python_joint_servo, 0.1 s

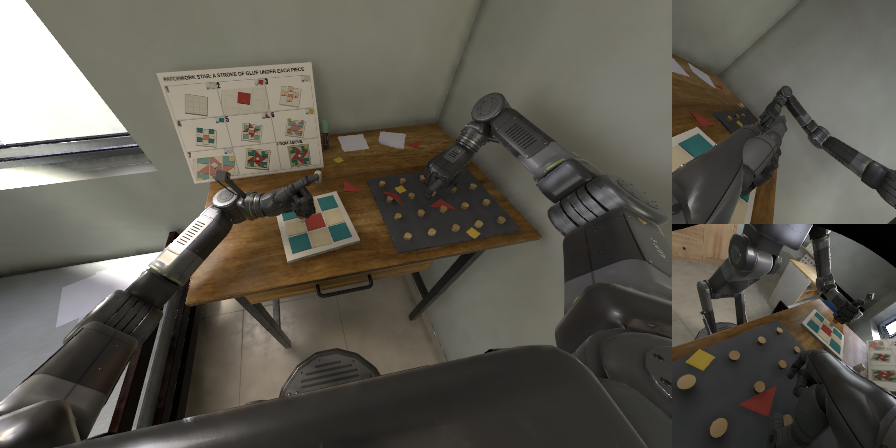R joints 70 51 -62 58 109 -105 -100, 463 -381 1020, -5 -2 -100, -35 94 0, 34, tips 16 13 110, 15 81 112, 6 43 74, -10 40 66, -21 39 60. L joints 43 24 -50 78 142 -68 -3, 391 -28 1100, -79 -61 4, -61 78 -14, 0, tips 54 -100 78, 23 -47 56, 6 -37 54, -12 -35 50, -28 -39 63. Torso joints 388. Base. Head -10 52. Camera 67 -15 1473, 60 -11 -79, -17 -98 0
right.servo_j([1.223, 0.894, -1.085, 1.013, 1.901, -1.839, -1.744])
right.gripper.move(0.034)
right.move_thumb(0.016, 0.013, 0.110)
right.move_index(0.015, 0.081, 0.112)
right.move_middle(0.006, 0.043, 0.074)
right.move_ring(-0.010, 0.040, 0.066)
right.move_little(-0.021, 0.039, 0.060)
left.servo_j([0.758, 0.419, -0.872, 1.360, 2.472, -1.191, -0.058])
left.gripper.move(0.000)
left.move_thumb(0.054, -0.100, 0.078)
left.move_index(0.023, -0.047, 0.056)
left.move_middle(0.006, -0.037, 0.054)
left.move_ring(-0.012, -0.035, 0.050)
left.move_little(-0.028, -0.039, 0.063)
torso.move(0.388)
base.move(0.000, 0.000, 0.000)
head.move(-0.176, 0.908)

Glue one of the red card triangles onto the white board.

right.servo_j([1.181, 0.886, -1.085, 1.002, 1.886, -1.803, -1.776])
right.move_thumb(0.015, 0.013, 0.110)
right.move_middle(0.006, 0.044, 0.074)
right.move_little(-0.021, 0.039, 0.059)
left.move_index(0.023, -0.049, 0.055)
left.move_middle(0.005, -0.041, 0.054)
left.move_ring(-0.013, -0.037, 0.047)
left.move_little(-0.028, -0.040, 0.061)
head.move(-0.174, 0.905)
